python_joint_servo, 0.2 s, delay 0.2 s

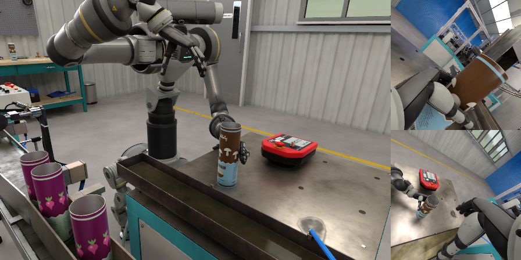R joints 105 82 -60 103 109 -81 -20, 547 -366 436, 0 0 -100, 71 70 0, 81, tips 13 -11 103, 18 89 104, 3 89 105, -11 90 102, -24 88 86. L joints 38 3 -51 87 -45 -12 150, 600 -201 171, 21 -98 0, -98 -21 -1, 81, tips 13 10 103, 18 -89 104, 3 -89 106, -11 -90 102, -24 -88 86. Torso joints 194. Camera 1017 -842 530, -62 70 -35, 74 67 2
right.servo_j([1.838, 1.434, -1.041, 1.804, 1.908, -1.411, -0.356])
right.gripper.move(0.081)
right.move_thumb(0.013, -0.011, 0.103)
right.move_index(0.018, 0.089, 0.104)
right.move_middle(0.003, 0.089, 0.105)
right.move_ring(-0.011, 0.090, 0.102)
right.move_little(-0.024, 0.088, 0.086)
left.servo_j([0.655, 0.044, -0.896, 1.510, -0.786, -0.204, 2.614])
left.gripper.move(0.081)
left.move_thumb(0.013, 0.010, 0.103)
left.move_index(0.018, -0.089, 0.104)
left.move_middle(0.003, -0.089, 0.106)
left.move_ring(-0.011, -0.090, 0.102)
left.move_little(-0.024, -0.088, 0.086)
torso.move(0.194)

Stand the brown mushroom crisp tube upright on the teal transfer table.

right.move_middle(0.003, 0.090, 0.105)
left.servo_j([0.653, 0.053, -0.898, 1.521, -0.780, -0.207, 2.613])
